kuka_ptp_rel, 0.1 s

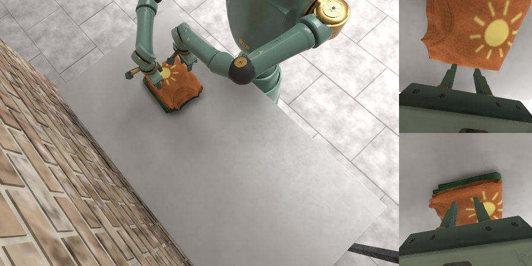R joints 74 24 -75 76 106 -110 -89, 543 -145 925, 0 0 -100, -10 -100 0, 37. L joints 89 -8 -103 82 109 -89 112, 387 -121 922, 3 -4 -100, -10 -99 4, 40. Torso joints 362. Base. Camera 729 443 1979, -15 -26 -95, -74 67 -6

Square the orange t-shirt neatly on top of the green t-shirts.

R: PTP_REL {A1 0.07, A2 -0.11, A3 -0.08, A4 -0.13, A5 -0.02, A6 -0.11, A7 0.06}
R: GRIP(40.5)
